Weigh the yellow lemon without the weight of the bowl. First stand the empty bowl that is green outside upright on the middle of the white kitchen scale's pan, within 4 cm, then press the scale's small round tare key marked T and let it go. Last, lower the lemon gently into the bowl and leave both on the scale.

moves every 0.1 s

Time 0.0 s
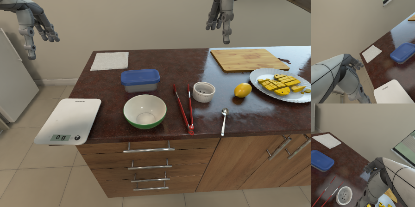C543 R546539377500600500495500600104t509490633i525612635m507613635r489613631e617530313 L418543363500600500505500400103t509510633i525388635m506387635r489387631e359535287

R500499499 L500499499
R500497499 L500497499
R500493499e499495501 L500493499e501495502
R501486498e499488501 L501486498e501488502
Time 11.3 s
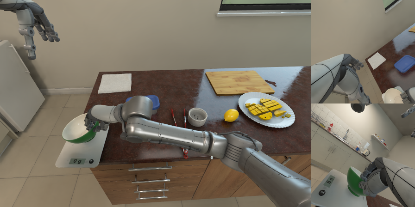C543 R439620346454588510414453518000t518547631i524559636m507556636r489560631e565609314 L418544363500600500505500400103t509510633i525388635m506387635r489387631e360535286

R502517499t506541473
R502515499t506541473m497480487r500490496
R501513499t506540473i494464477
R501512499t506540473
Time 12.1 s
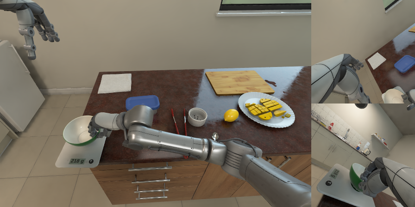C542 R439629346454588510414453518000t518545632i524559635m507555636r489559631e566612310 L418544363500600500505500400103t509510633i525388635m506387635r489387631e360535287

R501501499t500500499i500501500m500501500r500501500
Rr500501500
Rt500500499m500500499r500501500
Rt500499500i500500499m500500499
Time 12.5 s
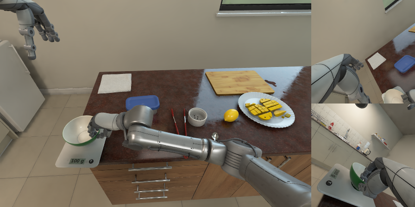C542 R439630347454588510414453518000t518544631i524561636m507558636r490561631e566613310 L418543363500600500505500400103t509510633i525388635m506387635r489387631e360535287

Rt500498500i500502499m500502499r500503500
Rt499492501i500506499m500508499r500507500
Rt497485503i500510500m500514499r500511500
Ri500510500m499514499r499509500
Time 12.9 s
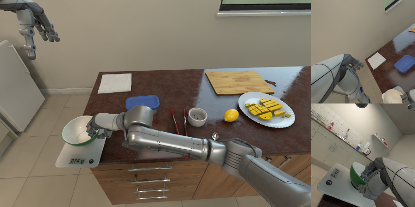C542 R439630347454588510414453518014t516537632i524567635m507566635r489568631e566613310 L419543363500600500505500400103t509510633i525388635m506387635r489387631e360535287

Rt499493502i501504500m499506500r499504500
Rt500499501m500500501r499500500
hold
Ri500499500m500498500r500499500
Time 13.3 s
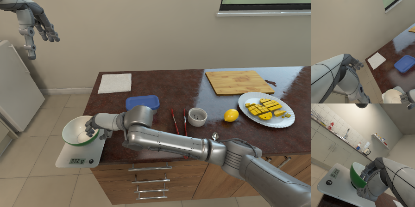C542 R439630347454588510414453518026t515530634i525572635m507572636r488572631e566613310 L419543363500600500505500400103t509510633i525388635m506387635r489387631e360535287

hold
R502499498
hold
R503496498
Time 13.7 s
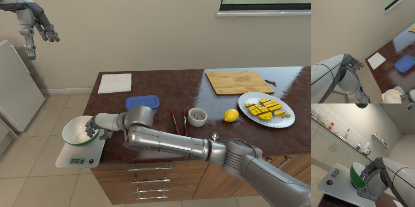C542 R439630346454588510414453518024t515530634i525571635m506571635r488571631e566613310 L419543363500600500505500400103t509510633i525388635m506387635r489387631e360535287

R505490498
R511479497
R518467495
R519465491499499497500
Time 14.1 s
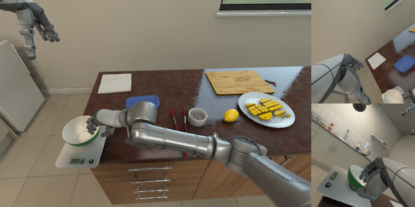C543 R443622345454588510414453518024t515530634i525571635m506571635r488571631e570610312 L419544363500600500505500400103t509510633i525388635m506387635r489387631e360535287

R516473486498498491500
R511483482497498485500
R507491479497497482500
R506496478497497480500
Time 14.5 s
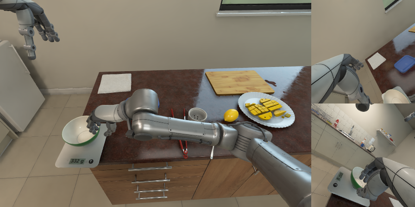C542 R448615339470595506406469517024t515530634i525571635m506571635r488571631e571599320 L418543363500600500505500400103t509510633i525388635m506387635r489387631e359535286

R506498478497497480500
R505497479497497481500
R504497480497497482500
R504498483497497485500
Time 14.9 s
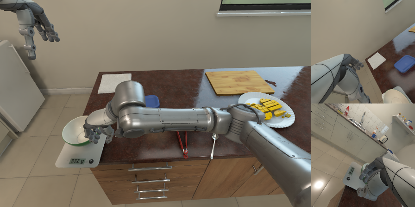C542 R451615330497600501401497514024t515530634i525571635m506571635r488571631e563587327 L419543363500600500505500400103t509510633i525388635m506387635r489387631e360535287

R504499488498498490500
R503499493499499495500
hold
R501498499500500499500
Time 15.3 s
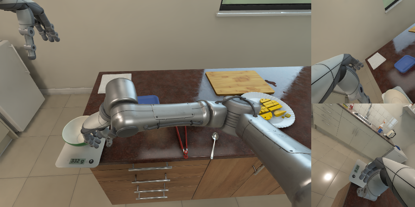C542 R453615327507600499401507512024t515530634i525571635m506571635r488571631e560583329 L419543363500600500505500400103t509510633i525388635m506387635r489387631e360535287

hold
R500499499
Rt500503500i500505501m500501501
Rt503520498i502526501m500514504r500506502
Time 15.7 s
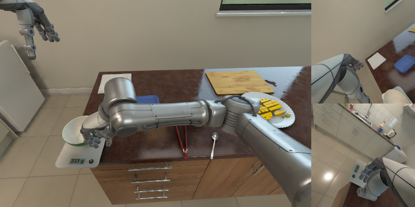C542 R453615327507600499401507512024t515531634i525572635m506571635r488571631e560582330 L419543363500600500505500400103t509510633i525388635m506387635r489387631e360535287

Rt508545489i503553492m500541505r499530503
Rt513563473i503571474m499570492r496561493
Rt512555468i502555472m498577472r493572476
Rt508533476i500526482r494550476
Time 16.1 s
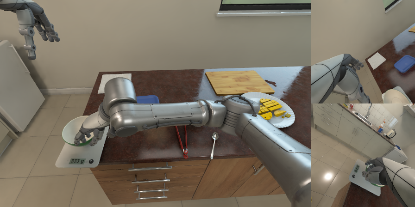C542 R452615327507600499401507512035t527590614i528644616m506640631r485629627e560583330 L419543363500600500505500400103t509510633i525388635m506387635r489387631e360535287

Ri500509492r497523483
Rt501503497i500501499m500504496
Rt500498501i501493506m500473518r500491507
Rt499492502i503486512m500413519r503445522
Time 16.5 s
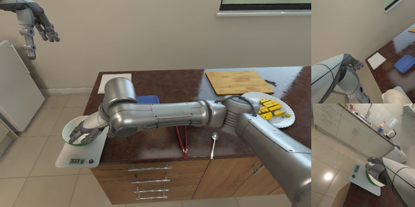C542 R452615327507600499401507512034t530603602i529649611m505657618r482650612e560583330 L419543363500600500505500400103t509510633i525388635m506387635r489387631e360535287

Rt498486500i502473519m501385476r506398497
Rt498487499i502477515m501413437r507404452
Rt498487502r508444436
Rt499494500i500492503r503487458
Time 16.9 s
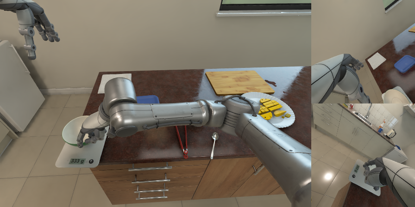C542 R453615327507600499401507512000t528589602i531623630m506542577r490540581e560583330 L419543363500600500505500400103t509510633i525388635m506387635r489387631e360535287

Rm500501493r499499487
Rt500500497r499501494
R501502499t500499499m500500498r499502495
R501507499t500499501m500500498r500501496
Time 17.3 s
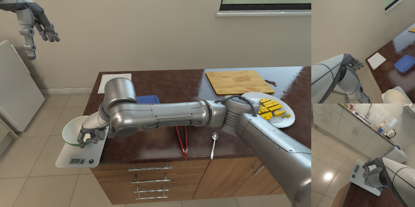C542 R452615327507600499401507512000t527586601i531619631m505543571r489540566e560583330 L419543363500600500505500400103t509510633i525388635m506387635r489387631e360535287

R501517499
R502528499t500499501
R502536499
R501538499
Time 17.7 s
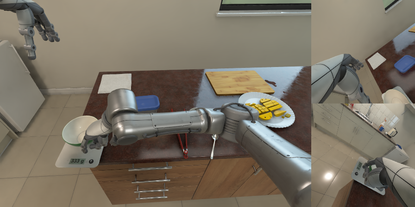C542 R453626327507600499401507512000t527586602i531619631m505543571r489541563e561589327 L419543363500600500505500400103t509510633i525388635m506387635r489387631e360535287

R501535499
R501527499
R501518499
R501513499
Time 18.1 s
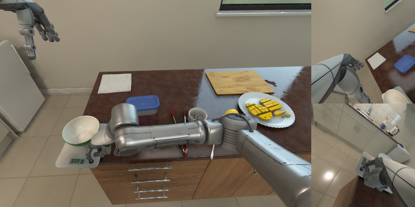C542 R453638327507600499401507512000t527585602i531619631m505543570r489541563e561596323 L419543363500600500505500400103t509510633i525388635m506387635r489387631e360535287

R501510499
R501508499
R501506499
hold
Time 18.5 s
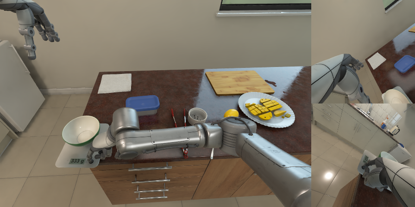C542 R452641327507600499401507512000t527585602i531619631m505543570r489541563e562598322 L419543363500600500505500400103t509510633i525388635m506387635r489387631e360535287

R502498499500500500500i500499501
R501491499
R501478499i500499501
R501463499
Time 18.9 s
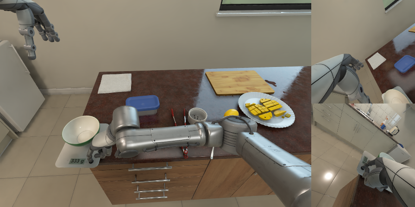C543 R453638327507600499401507512000t527585602i531618631m505543570r489540563e562596323 L418544363500600500505500400103t509510633i525388635m506387635r489387631e360535286

R501454499
R501450499
R501458499
R501470499
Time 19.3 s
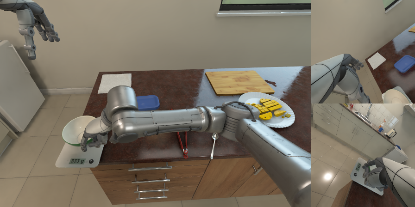C542 R453619327507600500401507512000t527585602i531618632m505543570r489540563e560586328 L419543363500600500505500400103t509510633i525388635m506387635r489387631e360535287

R501483499
hold
hold
hold
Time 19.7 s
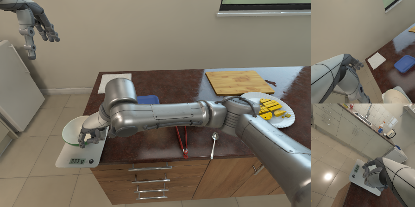C542 R453615327507600499401507512000t527585602i531618632m505543570r489540563e560583329 L419543363500600500505500400103t509510633i525388635m506387635r489387631e360535287

hold
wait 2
R501500499
hold
hold
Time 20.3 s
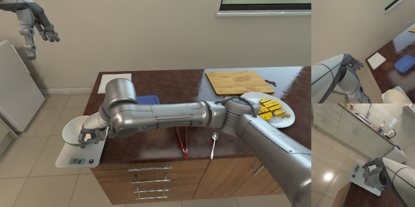C542 R453615327507600499401507512000t527585602i531618632m505543570r489540563e560583329 L419543363500600500505500400103t509510633i525388635m506387635r489387631e360535287

hold
Rt499498503
Rt496485516i498499501m500498511r500498505
Rt489451533i496497502m500511541r499499529
Rt484421531i495495503m501545561r499521559
Rt486421516i496495503m501568552r499559561
